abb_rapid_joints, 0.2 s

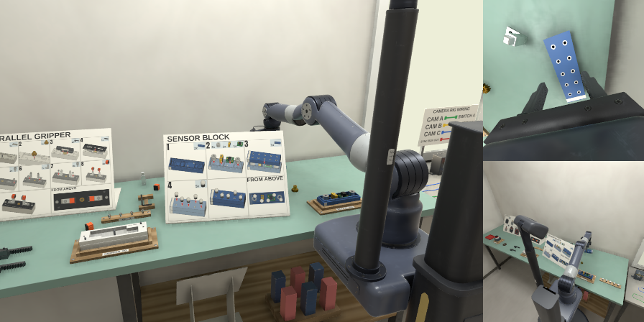R joints -7 79 17 0 84 -94, 738 83 59, 0 0 -100, 98 19 -1, 68. Torso joints 537. Base. Camera -606 602 586, 90 -26 -35, -27 -96 -1
MoveAbsJ [-7.0,79.2,17.1,-0.2,83.9,-93.8], vmax, fine, tool0;
g_MoveTo 68.0;
Set_torso [537.5];
Set_base [0.0,0.0,0.0];

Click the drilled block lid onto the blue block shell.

MoveAbsJ [-7.0,80.1,15.7,-0.2,84.4,-93.8], vmax, fine, tool0;
Set_base [0.0,-0.1,0.0];
